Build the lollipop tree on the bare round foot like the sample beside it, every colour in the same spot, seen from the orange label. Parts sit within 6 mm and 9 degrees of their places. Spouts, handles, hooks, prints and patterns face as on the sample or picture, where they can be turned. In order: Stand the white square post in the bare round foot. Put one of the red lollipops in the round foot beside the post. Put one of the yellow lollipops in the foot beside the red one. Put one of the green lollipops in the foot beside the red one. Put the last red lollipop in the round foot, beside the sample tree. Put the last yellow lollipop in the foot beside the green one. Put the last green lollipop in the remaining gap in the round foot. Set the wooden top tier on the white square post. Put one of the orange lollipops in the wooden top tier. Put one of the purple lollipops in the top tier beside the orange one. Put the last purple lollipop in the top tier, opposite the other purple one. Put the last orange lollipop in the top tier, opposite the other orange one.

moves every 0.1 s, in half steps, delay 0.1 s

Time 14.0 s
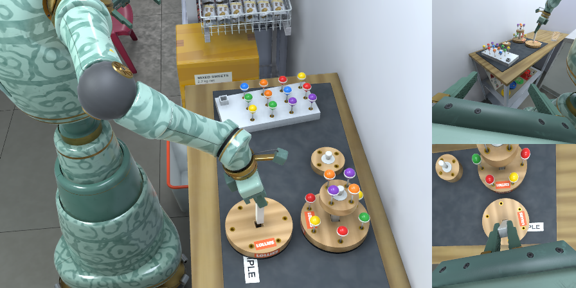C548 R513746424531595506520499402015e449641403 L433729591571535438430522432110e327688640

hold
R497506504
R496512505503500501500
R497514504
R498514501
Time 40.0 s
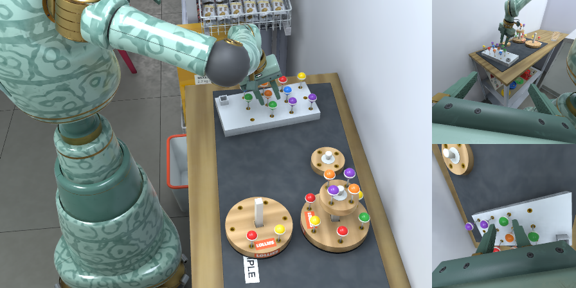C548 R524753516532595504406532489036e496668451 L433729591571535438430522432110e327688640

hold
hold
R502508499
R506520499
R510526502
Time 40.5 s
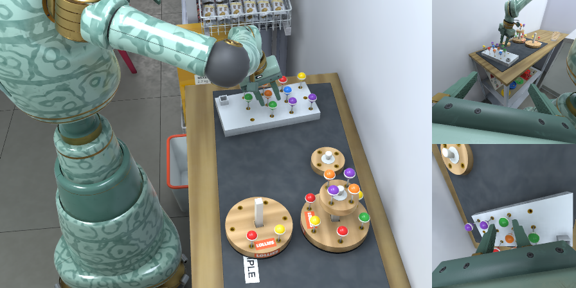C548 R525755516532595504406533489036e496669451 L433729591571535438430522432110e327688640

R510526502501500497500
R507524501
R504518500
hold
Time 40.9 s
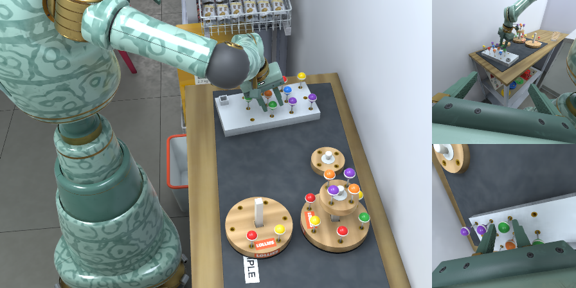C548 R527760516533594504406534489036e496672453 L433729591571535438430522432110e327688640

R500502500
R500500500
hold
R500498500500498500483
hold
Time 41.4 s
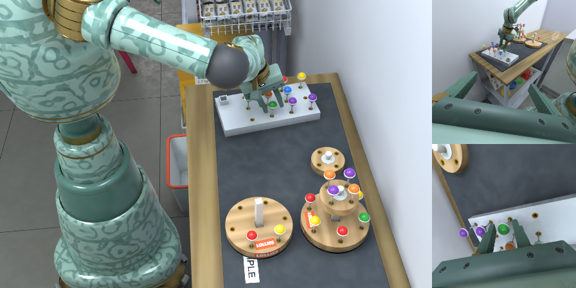C548 R527760516533594504406534489023e496672453 L433729591571535438430522432110e327688640

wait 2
R500498500
R500484500
R499466498
R497456490500502500500
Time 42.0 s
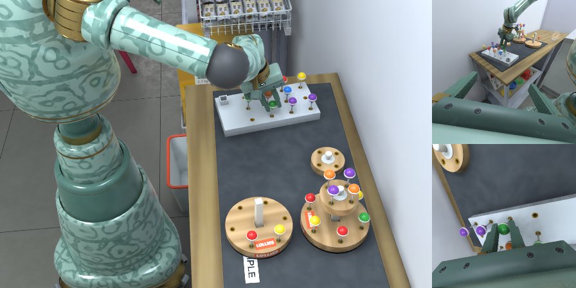C548 R527758516533594505406533488023e496670452 L433729591571535438430522432110e327688640

R493454479500504500500
R486460451500508500500
R476468423500512500500
R471480405500516500500
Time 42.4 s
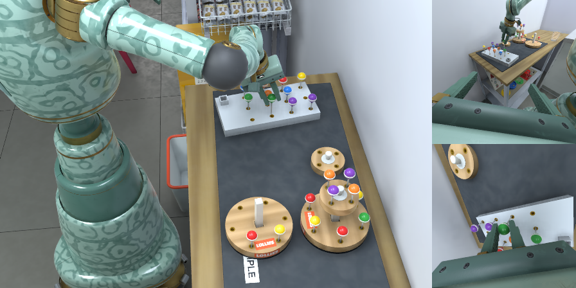C548 R525749509534594503406534493023e492665441 L433729591571535438430522432110e327688640

R468488399499516503500
R468494399499516503500
R468496399500516500500
R468498399500516500500
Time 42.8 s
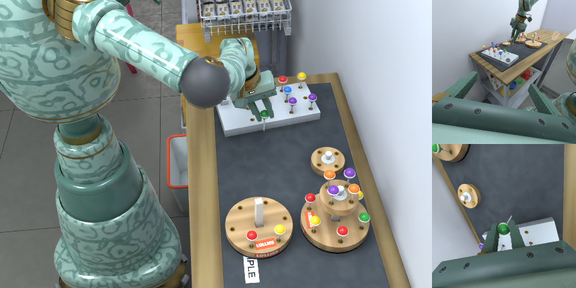C548 R518747488533594500406533504023e481661424 L433729591571535438430522432110e327688640

R468496399498516501500
R469496401498516501500
R469496401500516500500
R466496400500516500500
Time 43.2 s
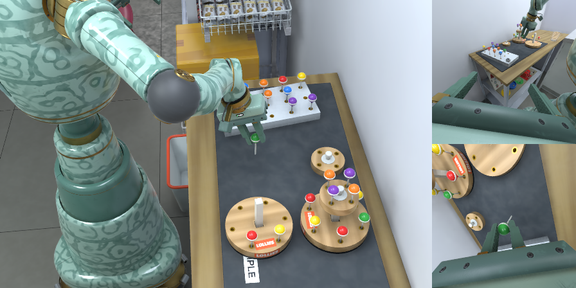C548 R511746466533594496407533515023e467654411 L433729591571535438430522432110e327688640

R468496399500516500500e424470454
R468496399500516500500e424470463
R469498401500518500500e424472467
R468500399498518501500
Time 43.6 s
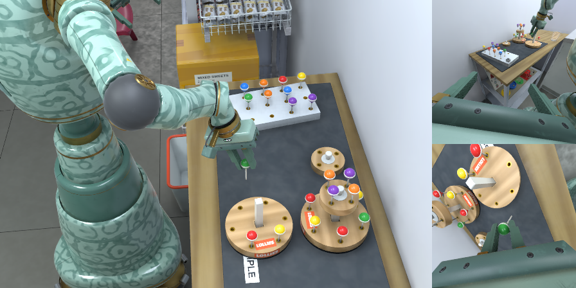C548 R504746445532594492409533526023e451648403 L433729591571535438430522432110e327688640

R469504401498516501500
R472516411500514500500
R475528425500512500500
R486532455
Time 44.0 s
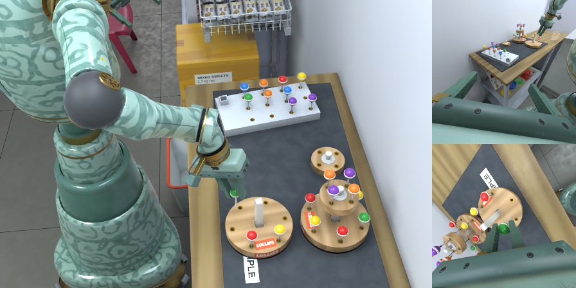C548 R498748425531594489413533536023e442644401 L433729591571535438430522432110e327688640

R495528482e504514500
R499516498
hold
R498500501
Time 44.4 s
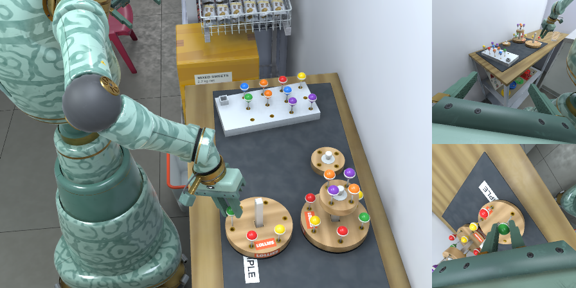C548 R496753421531594488413533538023e442646401 L433729591571535438430522432110e327688640

hold
hold
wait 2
R499506498
R501512497
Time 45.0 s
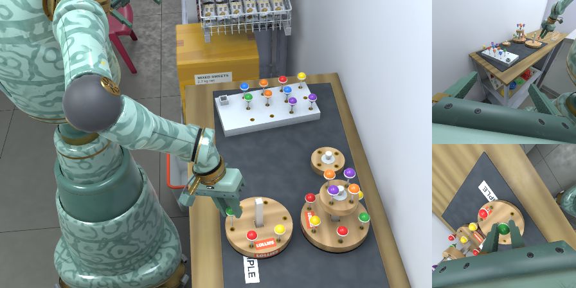C548 R496754421531594488413533538023e443646401 L433729591571535438430522432110e327688640

R502516499
R500518500497502499500
R500518500496500500500
R501520502496500500500
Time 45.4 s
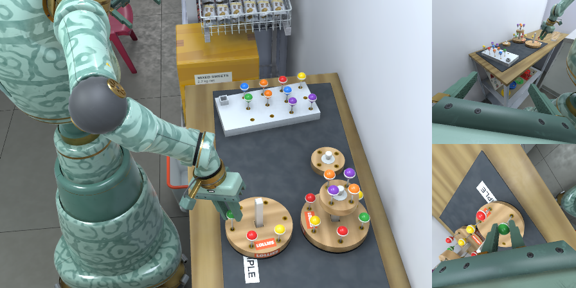C548 R496757421531594487414534538023e446648401 L433729591571535438430522432110e327688640

R501518502496500500500
R501516502
R500508500498500501500
hold
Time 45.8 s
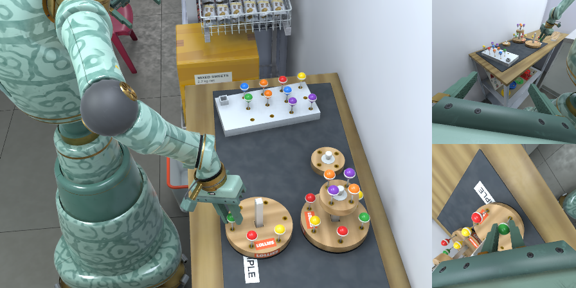C548 R497761421530594484413534537023e449650402 L433729591571535438430522432110e327688640

hold
R500500500500500500513
hold
hold
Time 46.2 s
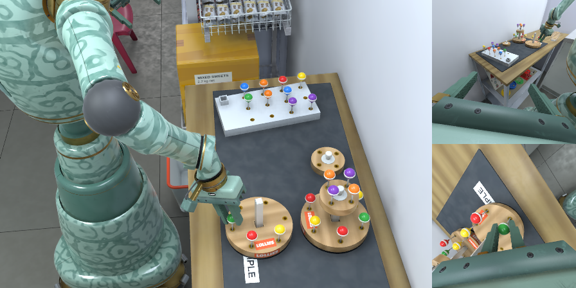C548 R497761421530594484413534536036e449650403 L433729591571535438430522432110e327688640

hold
R498496501
R493480504
R489462510
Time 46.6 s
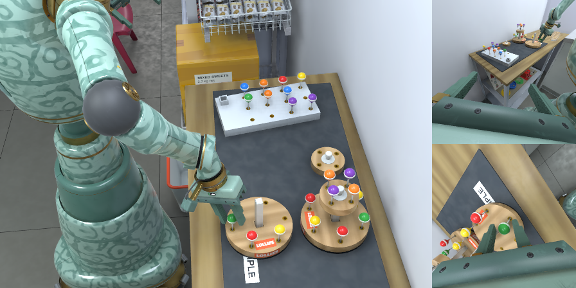C548 R496760422530594484413534536036e448649402 L433729591571535438430522432110e327688640

R495450525500498500500
R508448546500492500500
R523462574500488500500
R532478596502484499500
